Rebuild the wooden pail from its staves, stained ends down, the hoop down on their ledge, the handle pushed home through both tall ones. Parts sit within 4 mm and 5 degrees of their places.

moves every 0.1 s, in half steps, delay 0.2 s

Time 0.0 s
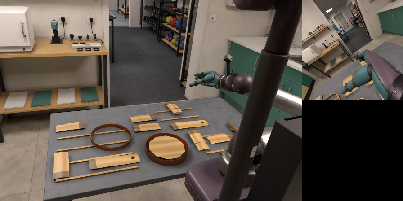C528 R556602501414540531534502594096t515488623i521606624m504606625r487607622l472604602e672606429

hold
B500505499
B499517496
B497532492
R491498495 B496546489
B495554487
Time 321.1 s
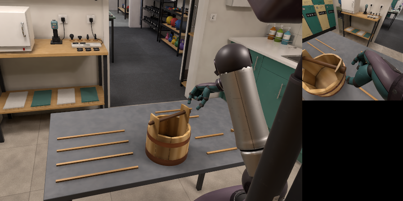C528 R561625494456585471446500584027t515518624i515576625m507544574r490540566l479539559e563551416

R534436519
R520460509
hold
R504492501
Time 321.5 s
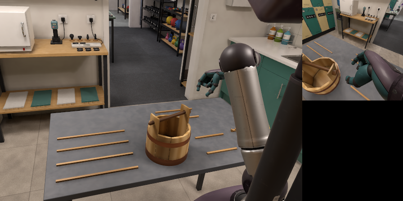C528 R568612499457585471446500584026t515518624i515576625m507543575r490540566l479539559e566551418

hold
hold
hold
hold
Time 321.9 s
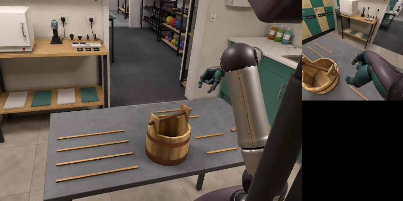C528 R569611500456585471446500584026t515518624i515576625m507543575r490540566l479539559e567551418

hold
hold
hold
hold
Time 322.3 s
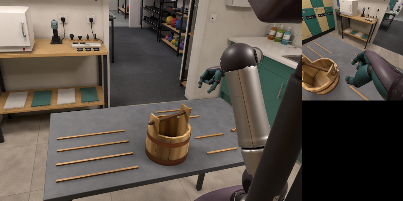C528 R569611500456585471446500584026t515518624i515576625m507543575r490540566l479539559e567551418

hold
hold
hold
hold
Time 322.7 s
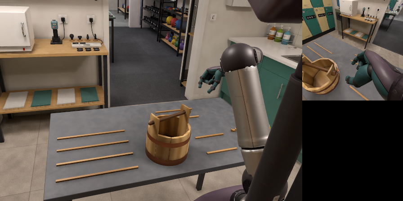C528 R569611500456585471446500584026t515518624i515576625m507543575r490540566l479539559e567551418

done
